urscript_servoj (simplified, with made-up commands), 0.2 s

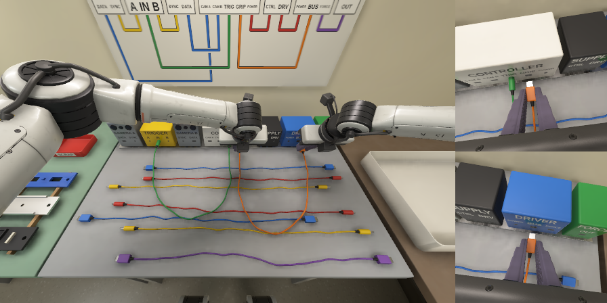R joints 101 53 -119 106 -118 53 -115, 571 -273 53, 50 0 -87, 0 -100 1, 17. L joints 94 2 -109 81 -114 67 -91, 570 -42 52, 49 -1 -87, 0 -100 1, 17. Torso joints 330. Base. Head 0 48. Camera 149 0 498, 67 0 -74, 0 -100 0
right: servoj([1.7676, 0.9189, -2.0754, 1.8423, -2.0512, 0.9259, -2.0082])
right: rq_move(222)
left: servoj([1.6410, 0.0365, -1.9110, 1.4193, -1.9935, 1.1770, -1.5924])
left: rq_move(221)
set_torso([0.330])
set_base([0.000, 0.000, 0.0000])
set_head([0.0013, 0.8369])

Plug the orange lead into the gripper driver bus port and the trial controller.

right: servoj([1.7642, 0.9128, -2.0729, 1.8307, -2.0490, 0.9224, -2.0116])
right: rq_move(255)
left: servoj([1.6376, 0.0340, -1.9136, 1.4085, -1.9976, 1.1712, -1.5968])
left: rq_move(255)
set_base([0.000, 0.000, -0.0002])
set_head([0.0025, 0.8367])
